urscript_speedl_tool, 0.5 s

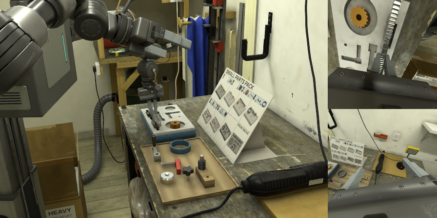R 14 187 844, 84 43 33, 48 -34 -81, 110. L -75 629 1516, 7 100 0, -97 7 -24, 12. Camera 722, -2 38 93, 100 4 0

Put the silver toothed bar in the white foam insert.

speedl(in_tool([0.000, 0.000, 0.000, 0.00, 0.00, 0.00]), a=5) # right
rq_move(0) # right
speedl(in_tool([-0.015, 0.007, 0.026, 0.00, 0.00, 0.00]), a=5) # left
rq_move(254) # left
